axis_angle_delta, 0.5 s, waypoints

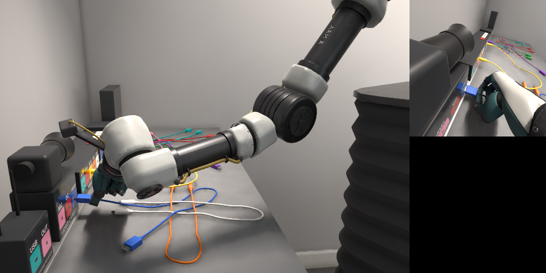R 516 -471 813, 36 -25 -90, -53 -85 3, 0, tips 17 45 103, 19 55 105, 7 46 60, -10 44 54, -22 43 49. Base. Camera 707 177 1132, -58 -77 -26, -80 60 0

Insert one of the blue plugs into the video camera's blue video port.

position: 1.2 -0.3 0.2; rotation: 0.04 -0.80 -0.59 0.7; thumb: 0.1 -0.2 -0.1; index: 0.1 -0.1 0.0; middle: 0.0 -0.1 0.3; ring: 0.0 -0.1 0.2; little: 0.1 -0.1 0.2
base: 0.0 0.0 0.0
